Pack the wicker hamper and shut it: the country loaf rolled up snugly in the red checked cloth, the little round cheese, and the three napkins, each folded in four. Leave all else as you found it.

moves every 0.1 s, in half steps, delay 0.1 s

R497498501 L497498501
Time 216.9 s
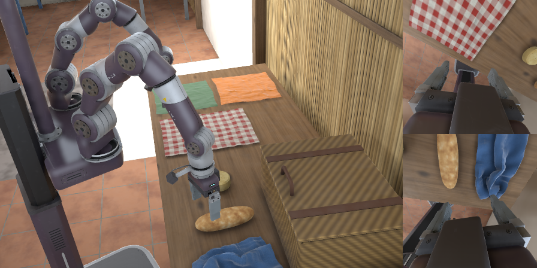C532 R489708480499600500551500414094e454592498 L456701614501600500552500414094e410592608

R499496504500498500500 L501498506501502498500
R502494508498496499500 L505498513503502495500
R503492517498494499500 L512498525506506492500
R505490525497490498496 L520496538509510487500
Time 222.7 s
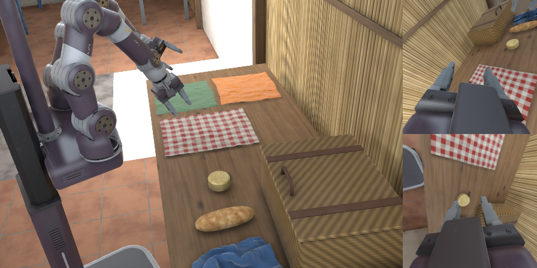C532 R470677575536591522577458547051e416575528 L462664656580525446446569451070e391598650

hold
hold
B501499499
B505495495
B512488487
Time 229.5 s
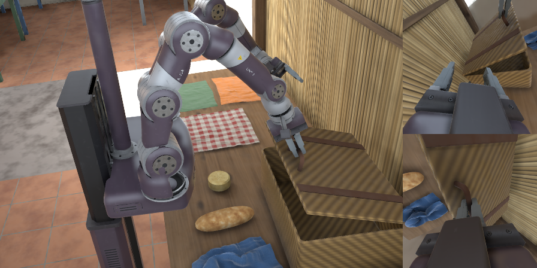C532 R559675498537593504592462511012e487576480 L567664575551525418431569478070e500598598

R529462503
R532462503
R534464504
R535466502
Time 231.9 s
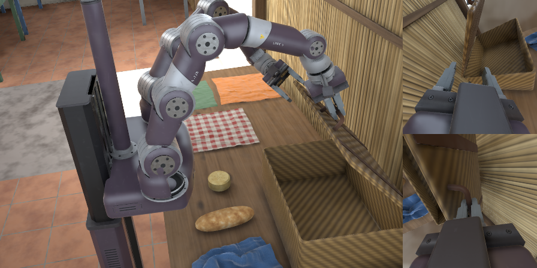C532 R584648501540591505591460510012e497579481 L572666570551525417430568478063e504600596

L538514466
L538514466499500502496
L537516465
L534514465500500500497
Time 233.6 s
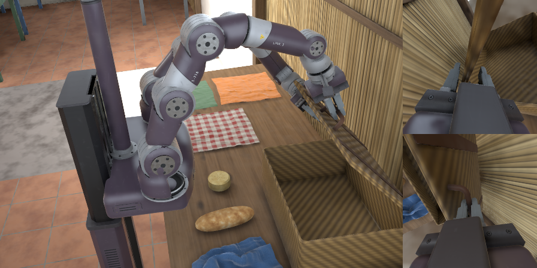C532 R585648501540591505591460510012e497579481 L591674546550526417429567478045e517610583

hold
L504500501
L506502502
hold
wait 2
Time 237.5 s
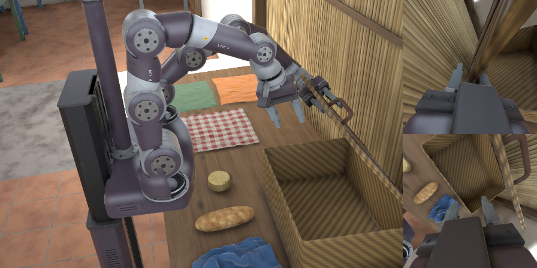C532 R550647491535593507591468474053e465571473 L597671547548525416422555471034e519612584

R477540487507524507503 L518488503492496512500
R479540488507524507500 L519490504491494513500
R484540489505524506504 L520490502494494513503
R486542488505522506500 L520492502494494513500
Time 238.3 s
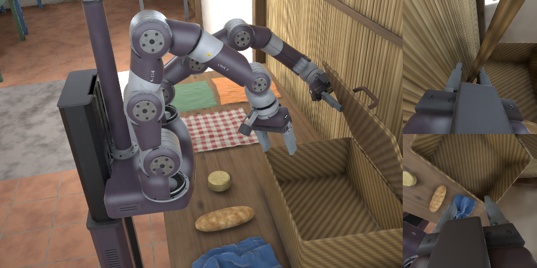C532 R543666486527596505578481440072e470572474 L607667549549526417414534461037e522617584

R492538490505522506503 L519496504494494513500
R492536490504522505500 L519496504494494513503
R494536488504522505504e530502502 L519496504494494513500
R494532488505522506500e533502501 L518496503494494513500
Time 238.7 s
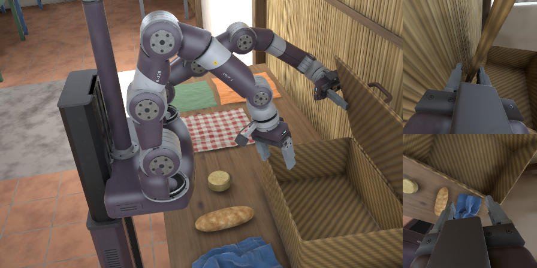C532 R541675484524597504567487427079e476573474 L612667550549527417413523456041e524620584

R494528491504522505504e529504500 L518498503495494511500
R495526494504522505500e526508501 L515498503496494509500
R497520498504520505505e523508502 L515498503496494509500
R498518499502520504500e520506502 L515498503496494509500
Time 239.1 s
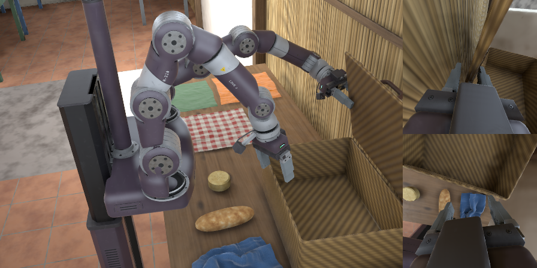C532 R541681482520598504554492416088e482574474 L615666550550528418413514452041e525623584

R498516499503522502505 L515498503496494509500
R497514501503520502500 L513500502498494510500
R497512501502518504500 L510500502497496508503
R497508501502514504500 L506500502498498506500
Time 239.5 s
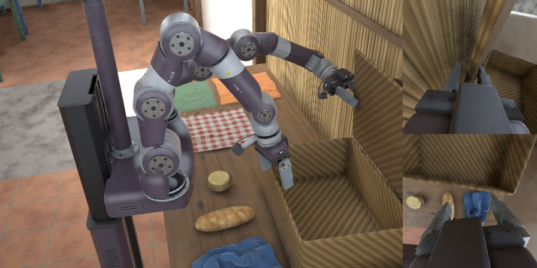C532 R541685482518598503541495409092e485575475 L619667551551530419415506448042e526626584

R498504499502508501500 L504498501499498504500
hold
hold
R496498499
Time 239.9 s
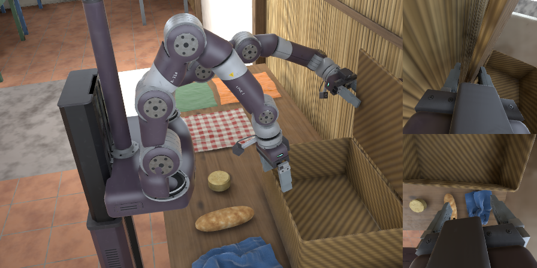C532 R541686482517598503536497407092e486576475 L620667551551530419415503447044e527627584

hold
hold
hold
L496498499
L493496500
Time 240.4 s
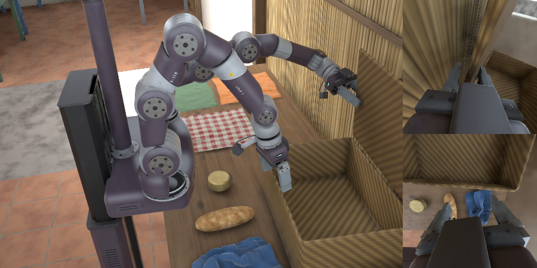C532 R540686482517598503536497407092e486576475 L620667551551530420415503447044e527627584

hold
hold
hold
L500498500
L503498499
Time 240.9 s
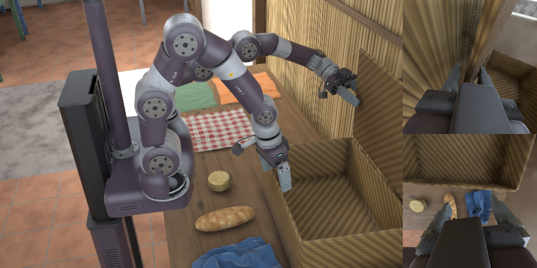C532 R540686482517598503536497407092e486576475 L620666551551530420415503447044e526626584

L506498499
L509498501
L513498502
L516498501
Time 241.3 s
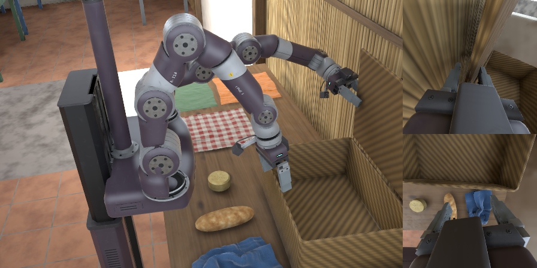C532 R540686482517598503536497407092e486576475 L622666552551530419415503448044e528630584

L516498501
L516498501
L513498502
L512498501
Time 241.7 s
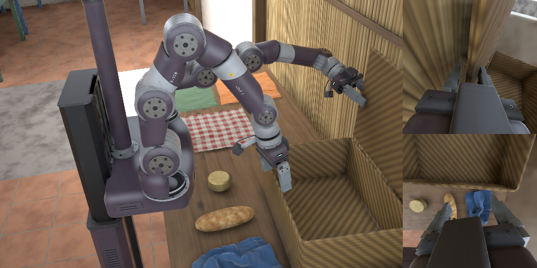C532 R541686482517598503536497407092e486576475 L625666552551531419415503448044e529637584

L507496500
Re503502499 L503498499498498499500e503554499
Le500536500
Re506500499
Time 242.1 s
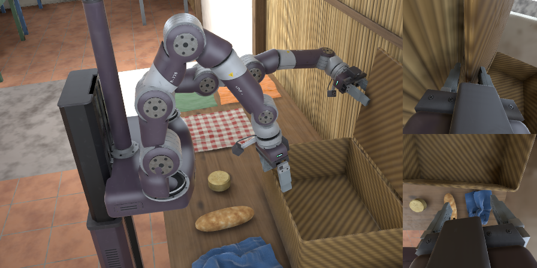C532 R540686482517598503536497407092e485576475 L628666552551530420415503447044e530651584

hold
hold
hold
hold
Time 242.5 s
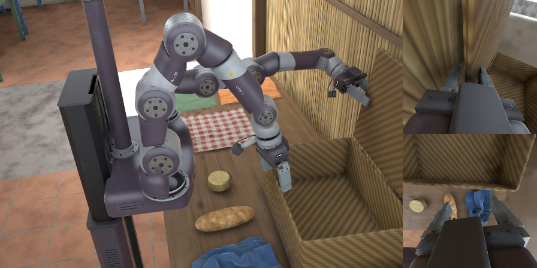C532 R540686482517598503536497407092e486575475 L628666552551530420415503447044e530651584

Re503502499 L492498512e498486506
L487498525500500500503e494480515
R497498501500502500500 L482496541e494474523
Re503500499 L476494552
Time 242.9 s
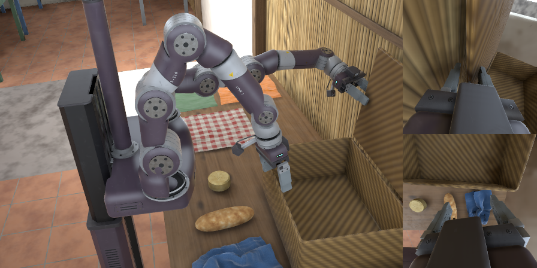C532 R541686482517598503536497407092e486576475 L627667555551530420415503447046e530648586

L465494561
L457492558
L471492538502500497500
L493486517503496492500
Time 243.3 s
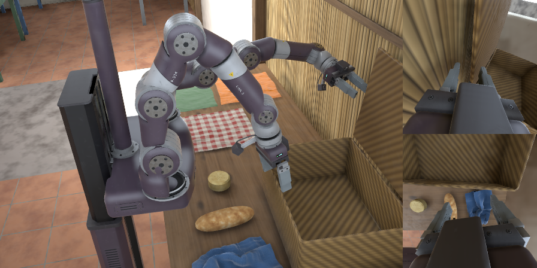C532 R540686482517598503535497407092e486575475 L620665568552529420416503447047e526633593

L513482506504492488500e495488497
Re507498500 L521476505505488482497e496486495
Re509494501 L524474507507484476500e494480491
L528474509508480474500
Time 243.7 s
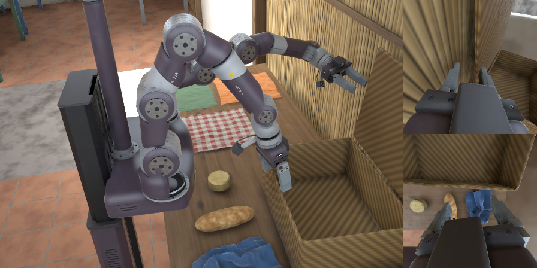C532 R540686482517598503535497407092e486575475 L623662570559526423419512442043e525631593

L525478510510480475500
L519482508512482479500
L512492511513482485500
L506496512514482490500
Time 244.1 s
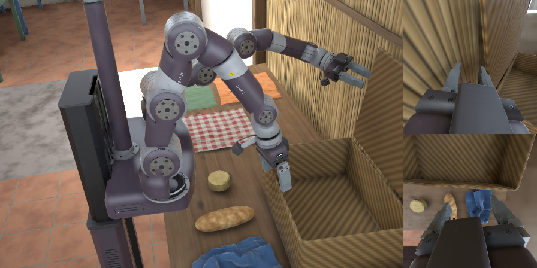C532 R540686482517598503535497407092e486575475 L628658573573520434432530434044e524625591

L504498515516482491500
L504500519517482493500e492470490
Re501502498 L501502523519480494500e494470491
L500500524519480494500
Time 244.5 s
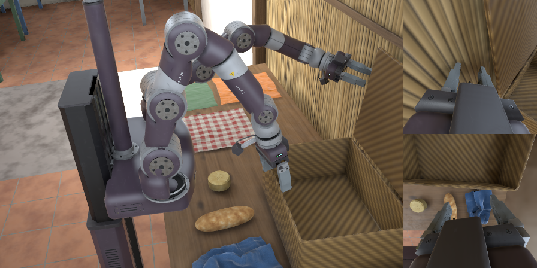C532 R540686482517599503535497407092e487575475 L630658576582521447443543429044e522618589

L496502524518482495500
L496502524517482497503
L493508524517482500500
L487512523519484501500
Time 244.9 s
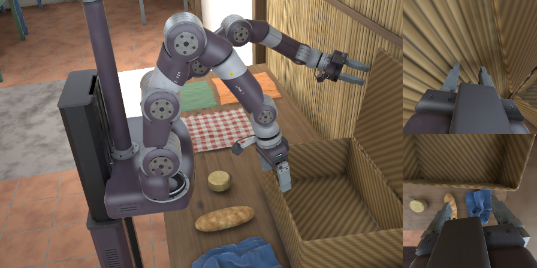C532 R540686482517598503535497407092e486575475 L630659582589524462455554429047e520612587

L480516522521486505500
L474522521523486509500
L467526519521486512500
L466528518520488514500
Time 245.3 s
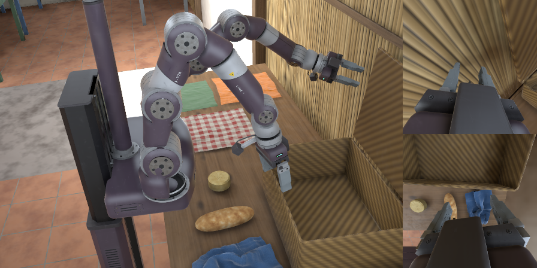C532 R540686482517598503535497407092e486575475 L626664587592533479461564434047e516606584

L466528518520490514500
L464528517519492515500
L460526516517492517500
L454528514517492517500
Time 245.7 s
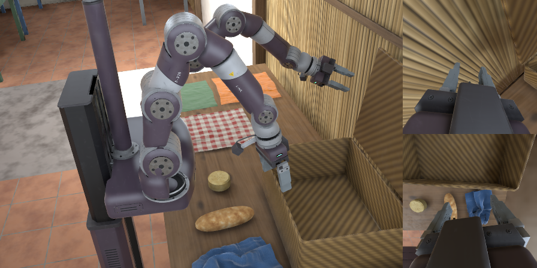C532 R540686482517598503535497407092e486575475 L619669591589544489459568439047e514602583

L450530512518494520500
L447532510517496521500
L444532507517498521500
L443530505517498521500
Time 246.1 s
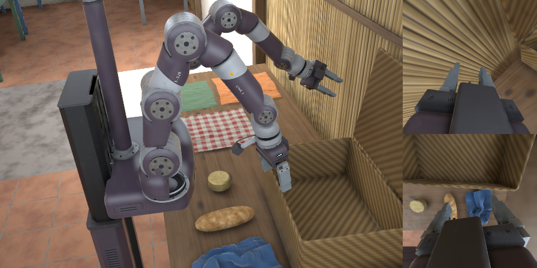C532 R540686482517598503535497407092e486575475 L608677594581558501451569447047e510597581

L440528502516500523500
L440528500514502522500
L438528498511502522500
L435528496510504524500
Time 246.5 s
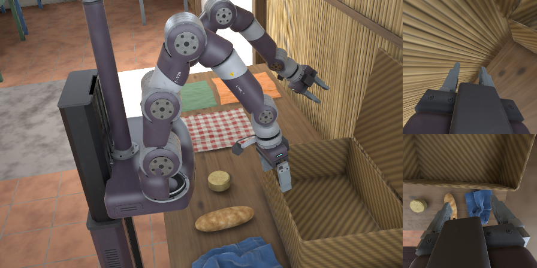C532 R540686482517598503535497407092e486575475 L595684594571570508440566455047e506593579

L431528494510506524500
Re502498501 L431528494509506526500e475496490
L434524493507504525500e484494491
Re500504500 L433522495508504523500e493482495
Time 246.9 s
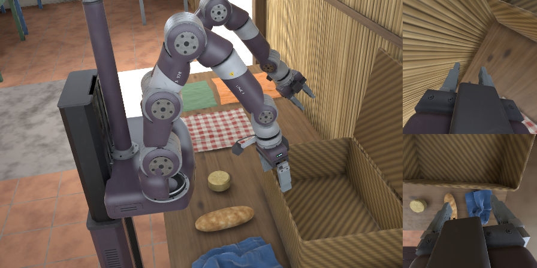C532 R540686482517599503535497407092e487575475 L582690593558581510427557461047e502591577

L441518493506504519503e498484496
L452522491501504516500
L464510492501504513500
Re500502500 L466510493501504513500e497496498
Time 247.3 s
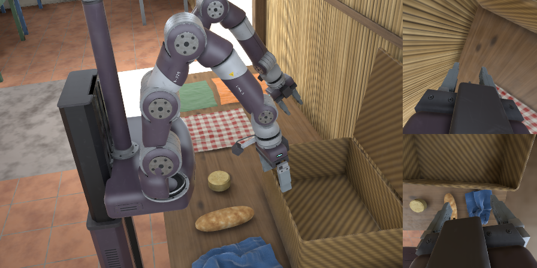C532 R540686482517598503535497407092e486575475 L572693592549586512420550465050e502588577

L467508494500504510500
L449510489500506514500
L437504486502506518500
L425512482501508523500
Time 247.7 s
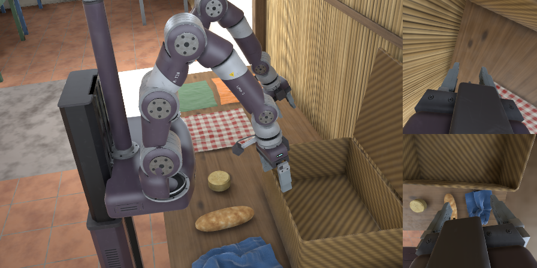C532 R540686482517598503535497407092e486575475 L562696591540591511414541469050e499586576

L417512479500510524500
L412512476496512527500
L409512473495514528500
L412510473495514525500
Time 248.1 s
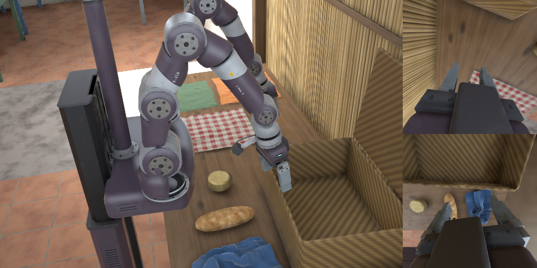C532 R540686482517599503535497407092e486575475 L545698586523597507406524476050e495583575

L418506475495514525500
L427506476494512523500
L437504478495510521500
L450504485496508517500
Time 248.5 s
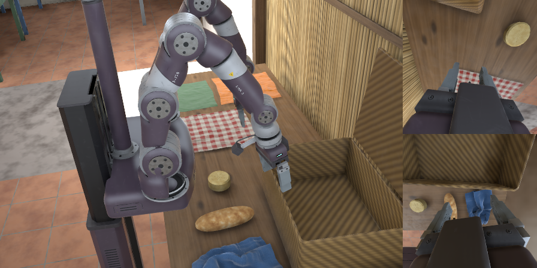C532 R540686482517598503535497407092e486575475 L530700581509600503402509484050e493582574

L466502489498506510500
L480500494
L491498499499500502500
hold
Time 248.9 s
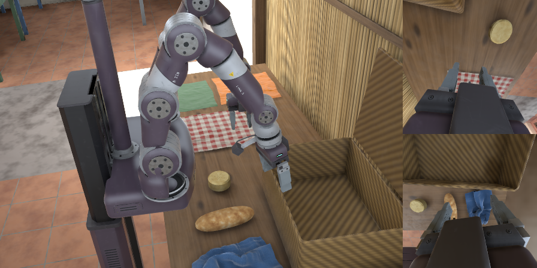C532 R540686482517598503535497407092e486575475 L522701578500600501401500488050e492581573

hold
hold
hold
B498501500
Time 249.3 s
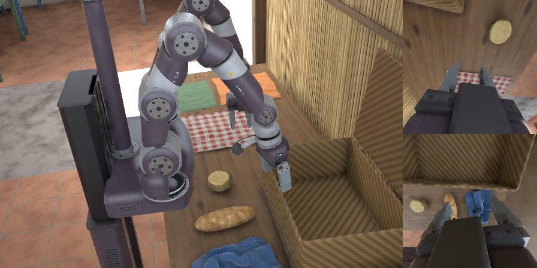C532 R540686482517598503535497407092e486575475 L522701579500600500401500488050e492581573

L498498499 B491506503
B479513506
B466521510
B457526513
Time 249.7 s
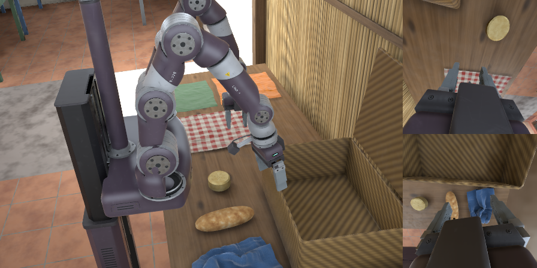C532 R533686487516599504537497407092e478575480 L513701583499600500401500486050e482581578

B452530514
B452530514
B456527513
R507502497 B464522511
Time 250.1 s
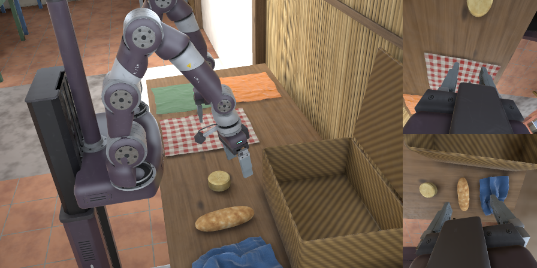C532 R513685500517598504540496409092e462575489 L490701595500600500402500482050e463581587

B476515507
B489506503
hold
hold
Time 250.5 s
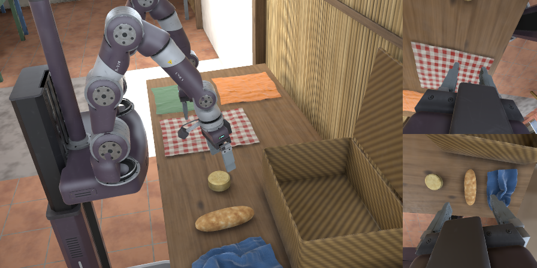C532 R504686505517598504542496409092e452575494 L479701600500600500402500481050e450581593

hold
hold
hold
hold
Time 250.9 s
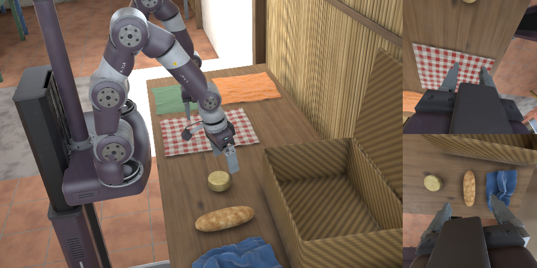C532 R505686505517598504542497409092e452575494 L480701600500600500402500481050e450581593

hold
hold
R498506499
R496514499501502503500
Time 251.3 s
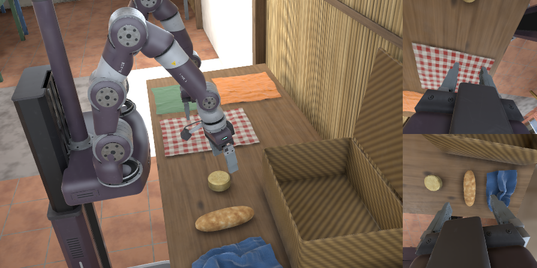C532 R506686505517598504542497409092e452575494 L480701600500600500402500481050e450581593

R494526498499506504500
R494538498498506506500
R492550497499508509500
R492560497499510509500
